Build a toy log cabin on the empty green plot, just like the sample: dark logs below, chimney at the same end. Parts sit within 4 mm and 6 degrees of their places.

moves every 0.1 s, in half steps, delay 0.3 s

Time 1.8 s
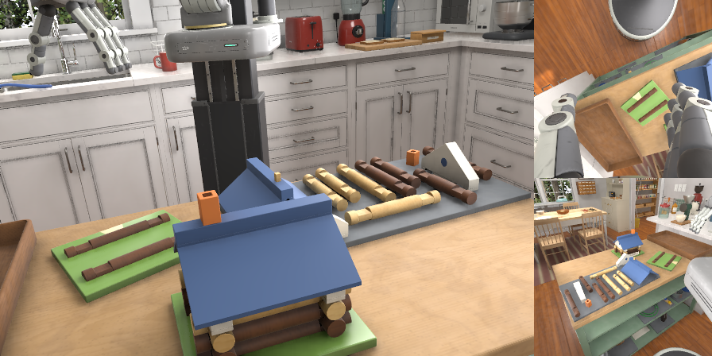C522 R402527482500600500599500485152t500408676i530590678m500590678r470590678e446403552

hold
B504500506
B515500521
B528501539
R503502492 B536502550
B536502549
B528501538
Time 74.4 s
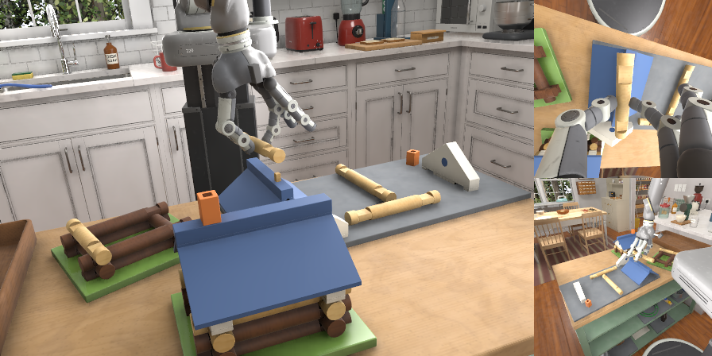C522 R489567459513599508586485549017t500479675i530599675m500519677r470605672e478418511

R407514459499490501500e448524464
R409520460500490500500e426526463
R410530462500492500500e414534463
R427546468499494501500e420542463
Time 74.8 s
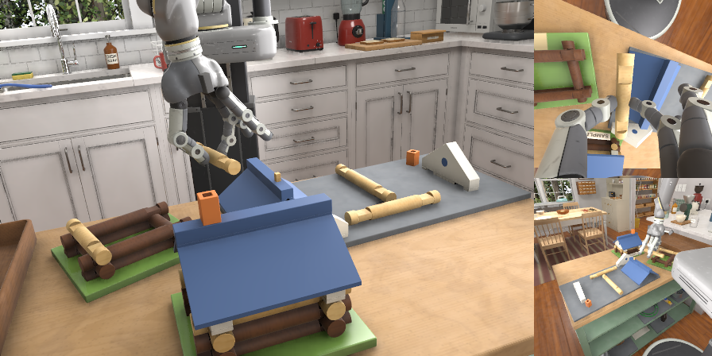C522 R467568450512599509582485556017t500479675i530599675m500519677r470605672e469422504

R448554475499494501500e434544466
R473550487
R490538496
R500520500
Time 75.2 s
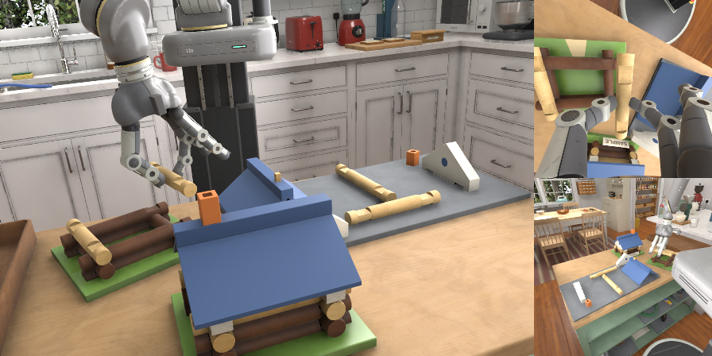C522 R448575441512599510578485561017t500479675i530599675m500519677r470605672e451430496

hold
hold
hold
R499506499
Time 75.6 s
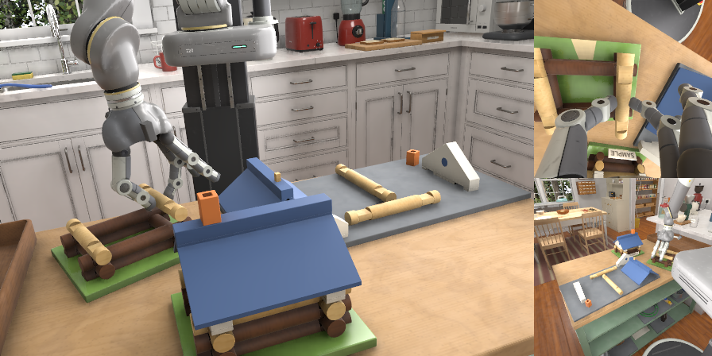C522 R445584439511599510577485562017t500479675i530599675m500519677r470605672e446436491

R499512499
R499516499
R499516499
R499516501
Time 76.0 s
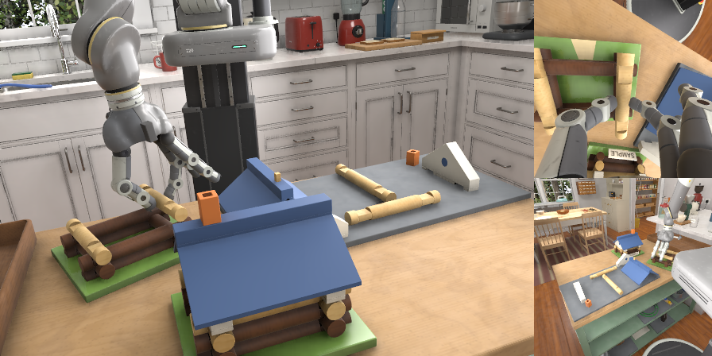C522 R445584440511599510577485562017t500479675i530599675m500519677r470605672e446436491

R499516501
R500512500
R500508500
hold
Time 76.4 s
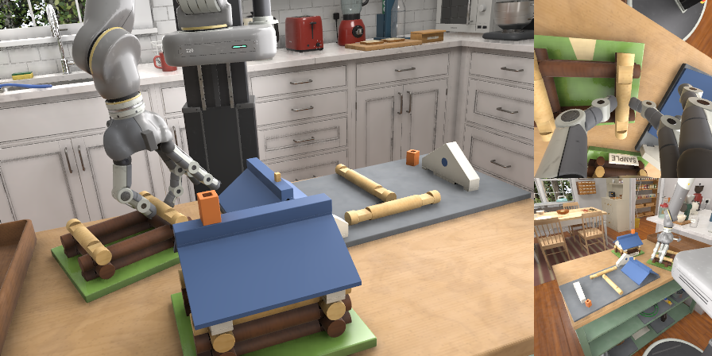C522 R444588439511599510577485562017t500479675i530599675m500519677r470605672e445439489

hold
hold
Rt500514495m500479492r500501499
Rt500499500m500499500r500501500
